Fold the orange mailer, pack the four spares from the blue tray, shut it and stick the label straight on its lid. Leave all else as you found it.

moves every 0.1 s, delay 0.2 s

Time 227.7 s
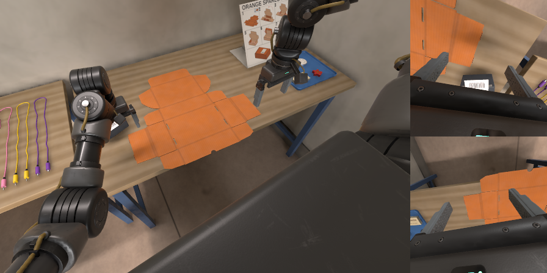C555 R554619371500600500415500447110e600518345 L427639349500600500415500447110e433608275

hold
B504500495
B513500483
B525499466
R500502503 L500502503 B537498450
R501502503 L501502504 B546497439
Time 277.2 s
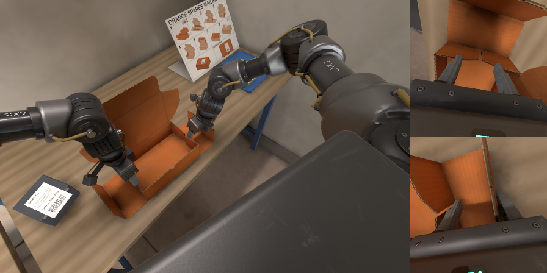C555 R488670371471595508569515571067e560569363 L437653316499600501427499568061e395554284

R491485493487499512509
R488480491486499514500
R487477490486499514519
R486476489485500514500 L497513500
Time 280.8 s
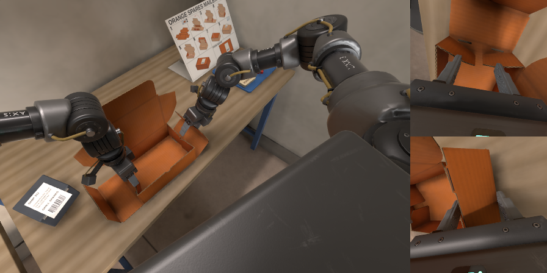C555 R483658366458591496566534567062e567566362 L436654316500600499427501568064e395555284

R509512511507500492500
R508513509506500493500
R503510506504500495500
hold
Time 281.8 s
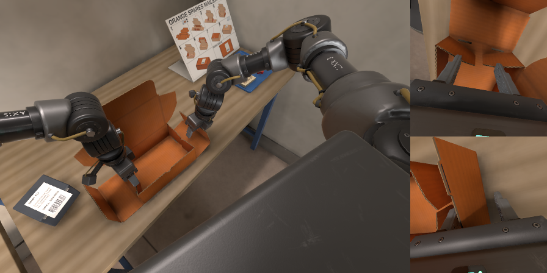C555 R488664370472596509569513571058e560567363 L437654316500600499427501568064e395555284

hold
R497503499494500506504
R495504497489500510510
R494504496490500510500
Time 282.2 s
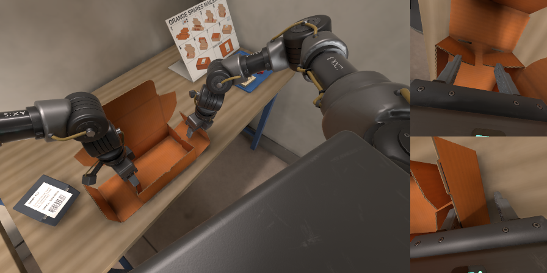C555 R488664370472596508569514571058e560567363 L437654316500600499427501568064e395555284

R492504495493500507500
R490505493496500504500
R490504493
R493501495498500502500
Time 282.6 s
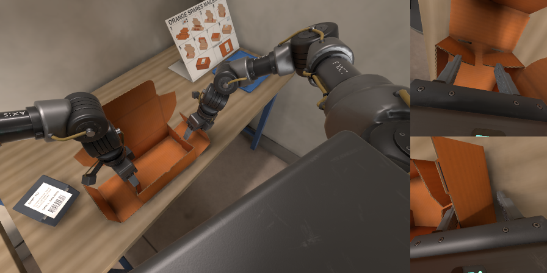C555 R486666367460592496567531568068e565570362 L436654316500600499427501568064e395555284

R496497498497500503507
R495490497493500507500e510496499
R493483495489500510517
R490477493487500513500
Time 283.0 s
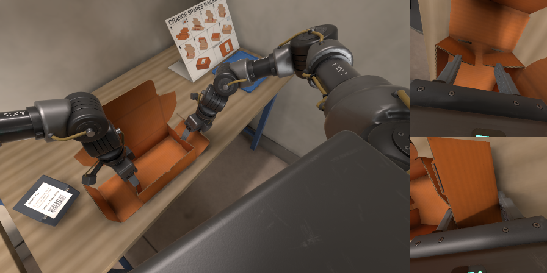C555 R483665365457590494565536567071e566571362 L437654316500600499427501568064e395555284

R486474489486499514512
R484474487486499514500
R481476484486499514506
R481480484488499513500 L504517508503499499507
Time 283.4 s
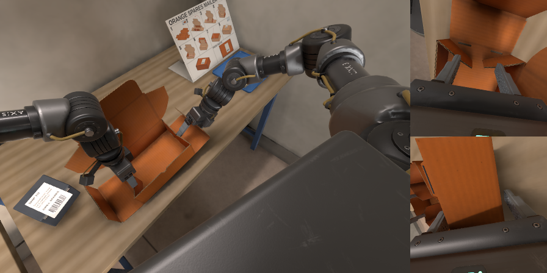C555 R481656363443580480559556558093e572570361 L435653315499600498427501568067e394554284

R481486485490498510500
R482491486494498506500
R483496487497499503490
R486499490
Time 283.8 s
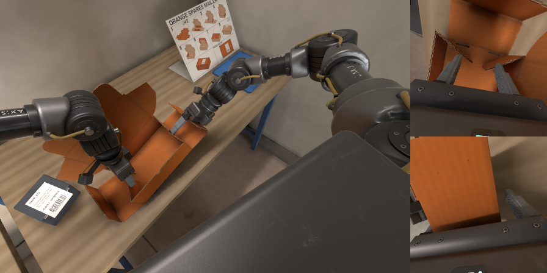C555 R476649357433567469549572549098e576572360 L434653316496600499426498567064e395553285

R493504497500500500470 L498513501
R497505501
R496505501499499501490
R494506500499499501490 L502513499498501496500
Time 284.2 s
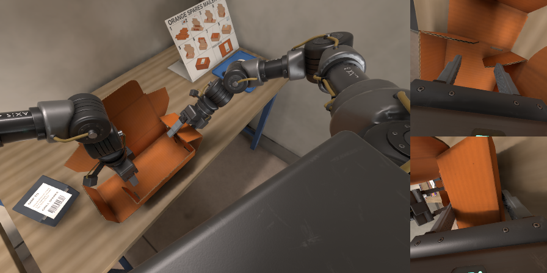C555 R474649354433567469549572549078e574573359 L435654316496600502426496567064e395554284

R495506501500499501490
R497504502500499501490
R495501500499499502490
R495500499499499502490
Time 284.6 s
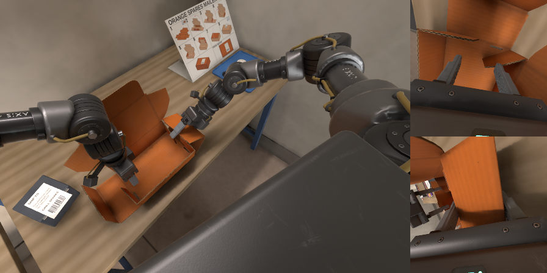C555 R474652355434569470550570550071e573574359 L436654316496600503426495567064e395554284

R495499499499499502490 L501512498
R495499499499499502490
hold
hold
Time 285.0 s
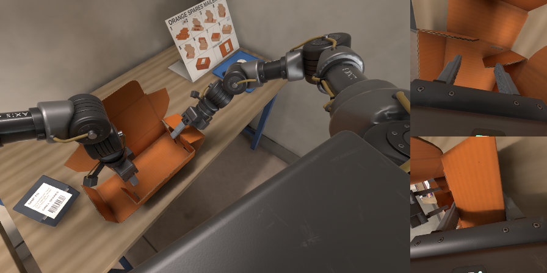C555 R475652355434569470550570550070e573574359 L436654317496600503426495567064e395554284

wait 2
R495501500499500502510
R495504501499500502514
R496509503499500501500
R502513506500500500500
R506513509502500498500
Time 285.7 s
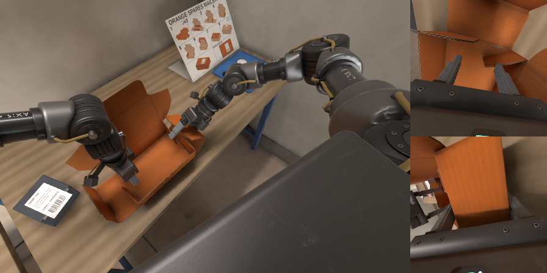C555 R474653355433568470550571550084e573575359 L436654317496600503426495567063e396554284

R510511512504500497500
R511507513506500494500
R512506514507501492497
R511505514509501491497
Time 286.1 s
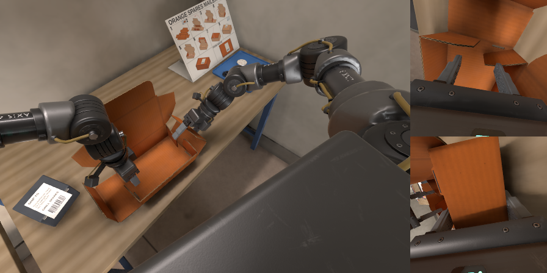C555 R477658359435571472552568552084e572576359 L437654316497600503427496568063e395555284

R512506514510500489500
R512504514512500488503e492484506
R512499514513500487506
R507481509511500488500
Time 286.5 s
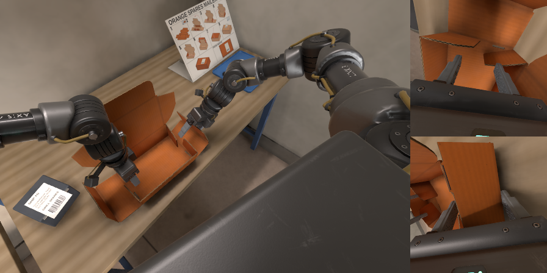C555 R482660364445582483560553560081e572572360 L437655316498600503427496568063e395555284

R500462503508501490504
R492455495504506491500
R486461488500513491500
R478477481494522491500
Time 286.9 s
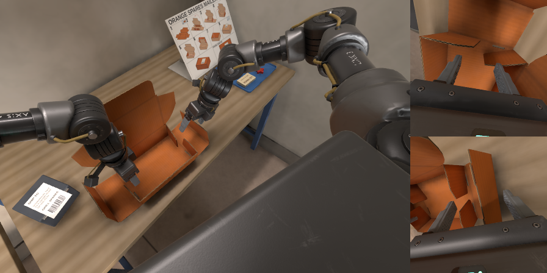C555 R485649367458591496568534565091e570562362 L437654316498600503427497568063e395555284

R472493475489529491503
R469502472486533492500e452499503
R469504472486534492500
R469504472486535493500
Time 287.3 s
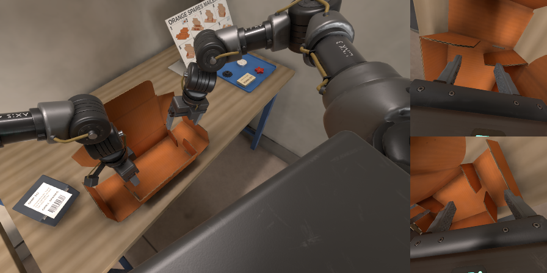C555 R476641358469595499588529536094e558555365 L437654316498600503427497568063e395555284

R469504471486535493503
R470504472486534493500
R469504472486534493500
R469504472486534493500
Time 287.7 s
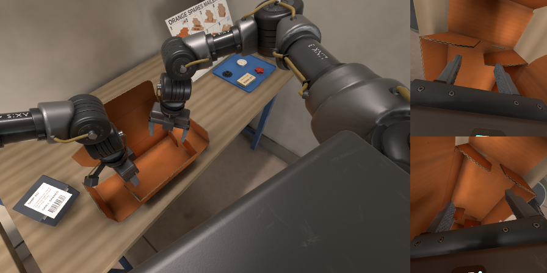C555 R464642346477597494596522485097e539557364 L437654316498600503427497568063e395555284

R470503473487533493503
R476503477489527494500
R481502483492520496500
R490502492495511498500
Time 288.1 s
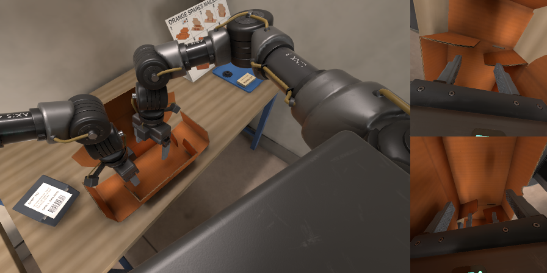C555 R453643335481597485580506440100e524562360 L437654316498600503427497568063e395555284

R496501498498504499500
hold
R498501502
hold
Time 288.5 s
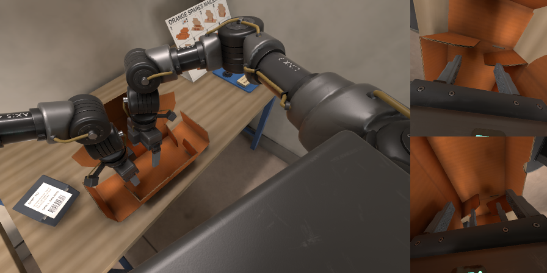C555 R449643331482597482570500429100e519564358 L437654316498600503427497568063e395555284

hold
hold
hold
R498500501
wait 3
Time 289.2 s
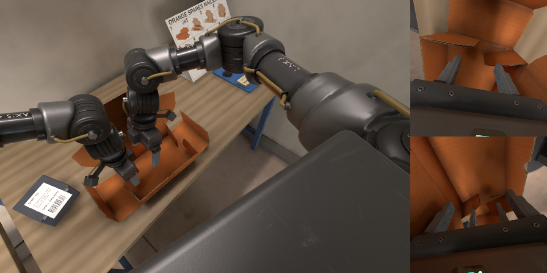C555 R449643331482597482571500429100e519564358 L437654316498600503427497568063e395555284

R505508507
R511517514e514505504
R515530518
R513538516
R508543510
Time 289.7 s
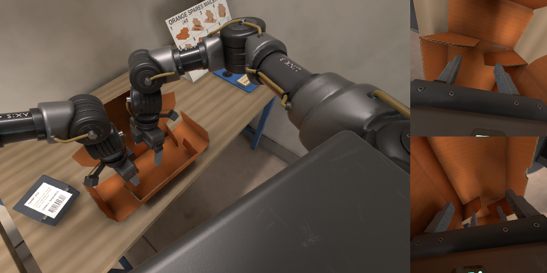C555 R452646334482597482571500429100e521565359 L437654317498600503427497568063e396555284

R503543505
R499533501
R498524501
R498516501
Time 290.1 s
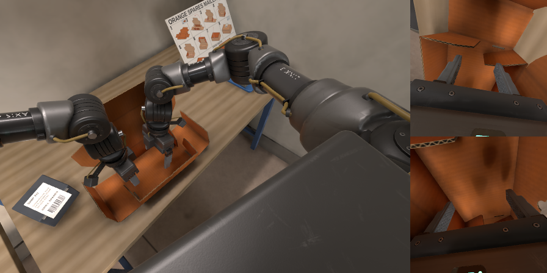C555 R455662338482597482571500429100e524574358 L437654316498600503427497568063e395554284

R499514501 L497509499496500497500
R499512501 L496506499492500492500
R499511502 L496502499487499487504
R499513501 L495500499484499485500
